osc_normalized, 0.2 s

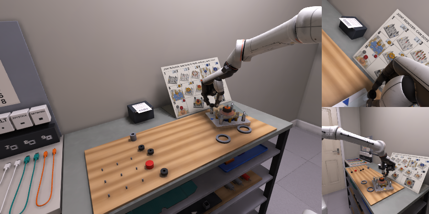R 645 -289 890, -4 -1 -100, 100 1 -4, 13, tips 21 43 177, 22 90 178, 9 63 98, -14 59 88, -31 58 79. Base. Camera 187 414 1257, 71 -56 -42, -65 -76 -8

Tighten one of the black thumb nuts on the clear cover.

[0.000, 0.000, 0.000, 0.000, 0.000, 0.000, 0.78, -0.061, 0.010, 0.000, 0.051, -0.010, 0.000, 0.000, 0.000, 0.000, 0.000, 0.000, 0.000, 0.000, 0.000, 0.000, 0.000, 0.000, 0.000]
